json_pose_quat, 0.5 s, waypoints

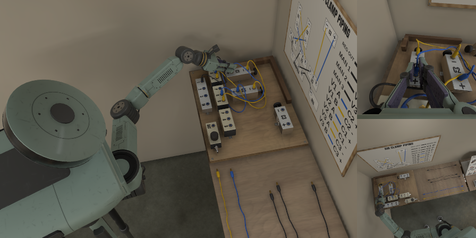R 873 379 103, 80 -22 -56, -24 -97 3, 11. Base. Camera 244 -646 1326, 19 58 -80, 88 -45 -12
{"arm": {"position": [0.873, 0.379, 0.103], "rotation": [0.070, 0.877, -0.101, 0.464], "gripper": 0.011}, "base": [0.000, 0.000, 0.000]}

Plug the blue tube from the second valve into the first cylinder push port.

{"arm": {"position": [0.872, 0.378, 0.085], "rotation": [0.073, 0.873, -0.099, 0.471], "gripper": 0.000}}
